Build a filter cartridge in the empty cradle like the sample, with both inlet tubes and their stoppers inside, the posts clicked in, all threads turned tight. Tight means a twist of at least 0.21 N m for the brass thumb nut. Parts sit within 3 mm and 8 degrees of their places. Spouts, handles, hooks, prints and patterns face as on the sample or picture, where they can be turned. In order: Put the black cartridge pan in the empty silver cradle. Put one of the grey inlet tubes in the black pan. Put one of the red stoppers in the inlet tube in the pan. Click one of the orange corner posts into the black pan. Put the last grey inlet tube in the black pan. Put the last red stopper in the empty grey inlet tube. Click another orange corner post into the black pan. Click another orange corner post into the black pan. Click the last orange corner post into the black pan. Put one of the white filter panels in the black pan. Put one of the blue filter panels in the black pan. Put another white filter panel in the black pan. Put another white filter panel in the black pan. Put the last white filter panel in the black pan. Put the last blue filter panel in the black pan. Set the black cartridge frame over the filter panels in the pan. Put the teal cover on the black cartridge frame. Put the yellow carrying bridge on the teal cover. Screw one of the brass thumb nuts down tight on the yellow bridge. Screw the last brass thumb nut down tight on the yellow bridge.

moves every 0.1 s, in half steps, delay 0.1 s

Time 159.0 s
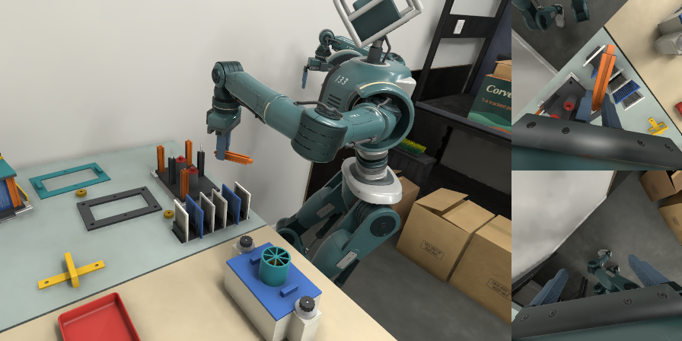C529 R584601627499600501599500517110e657566618 L501606449500600500473500404017e555559390

B458501537
B468501528
B478501520
B490500510
hold
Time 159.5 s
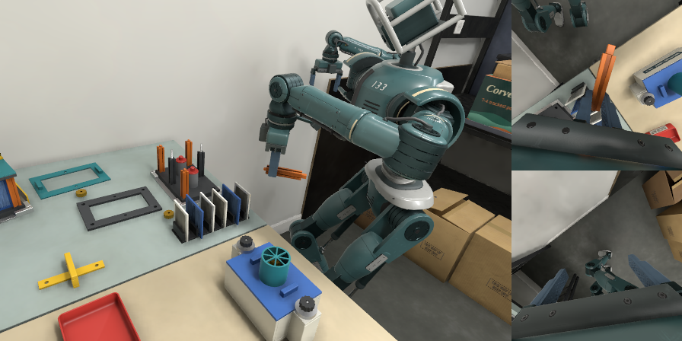C529 R590601624499600501596501528110e662566622 L528606437500600500484500401017e583559385

hold
hold
hold
hold
hold
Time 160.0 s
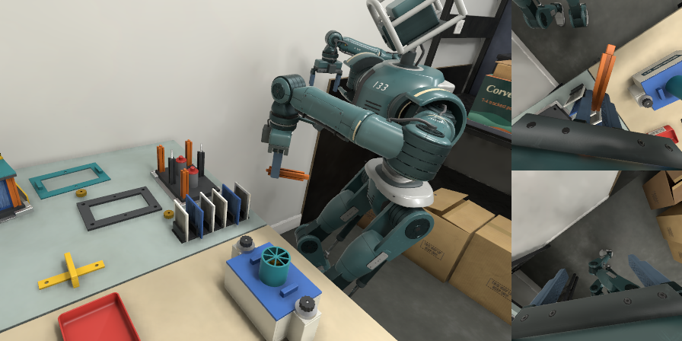C529 R589601624499600501596501528110e661566622 L527606437500600500484500401017e582559385

L490498508502496508500
L482496519503492518500
L472498528502488524500
L466502534502484529500
L464506537502484532500
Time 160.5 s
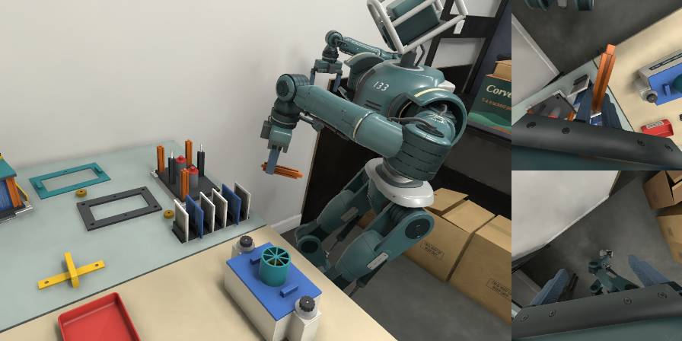C529 R589601624499600501596500528110e662566622 L522606443483599500493499400017e581559386

L464506537501484533500
L466508534501484533500
L466510534500484532500
L465510532500486532500
L465508532498486531500
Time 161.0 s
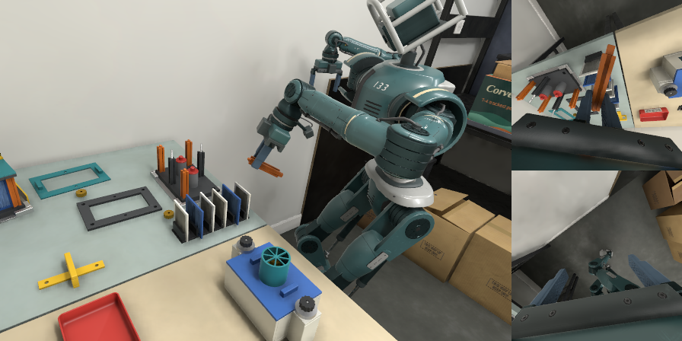C529 R589601624499600501596500528110e662566622 L512608452454589496508500400017e576560389

L467510532498484531500e465504528
L467510532495484532500e461502535
L467510532495484532500
L468508530493484531500
L469510528493484531500
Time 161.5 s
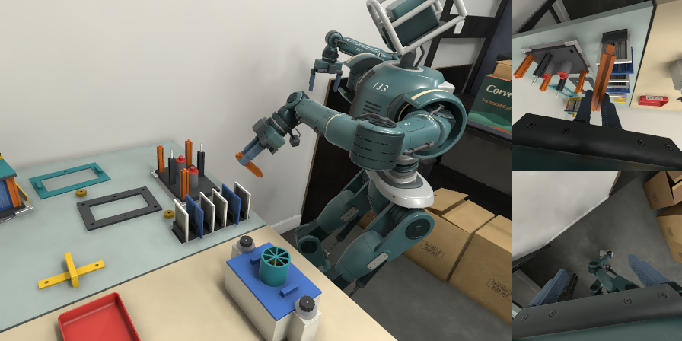C529 R589601624499600501596501528110e661566622 L503611461431571483523499403017e565563399

L469512528492484530500
L471512529491484532500
L471512529491484532500
L472514528489484531500e459512569
L475514527488484528500e461500577
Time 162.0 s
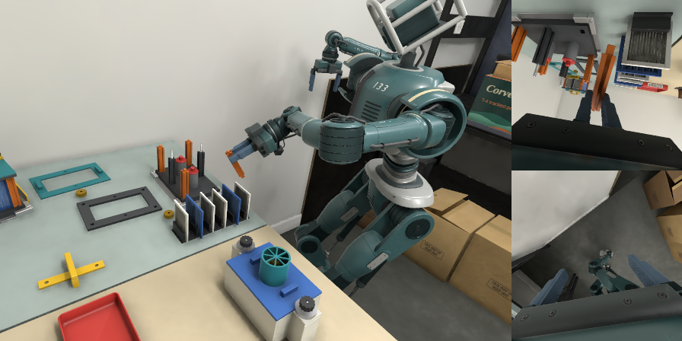C529 R589601624499600501596500528110e661566622 L494615469418546466538500408017e553568416

L475516527487484530500e464500585
L476518525486484527500e470504587
L478520526484484528500e474506591
L479522525484484528500e482516594
L483524520485486526500e488524591
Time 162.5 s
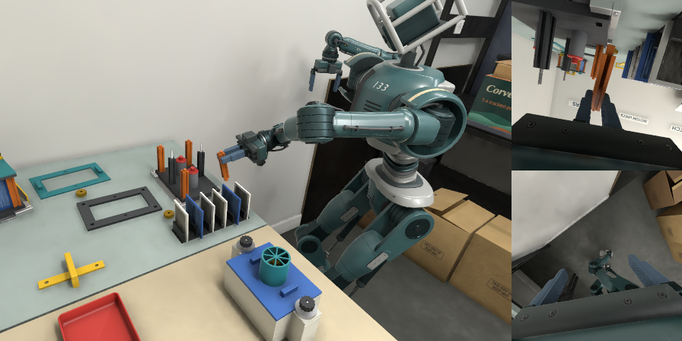C529 R589601624499600501596501528110e661566622 L488620476416517449552500415017e545570441

L489524514485486521500e495526579
L492520509488490516500e500520558
L497514505494494510500e501516538
L499506502497498505500e500508519
hold
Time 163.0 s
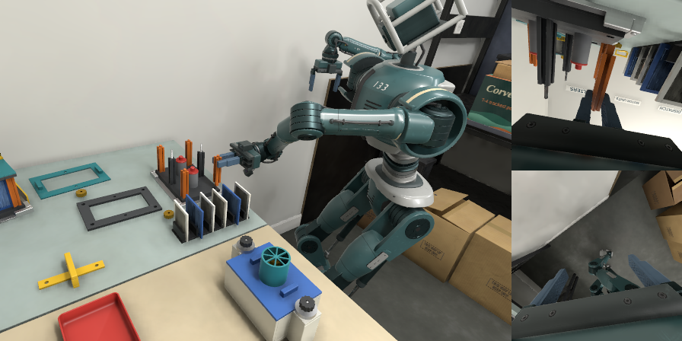C529 R589601624499600501596501528110e662566622 L486624478419500441559500419017e544575454

hold
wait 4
L498500499
hold
hold
hold
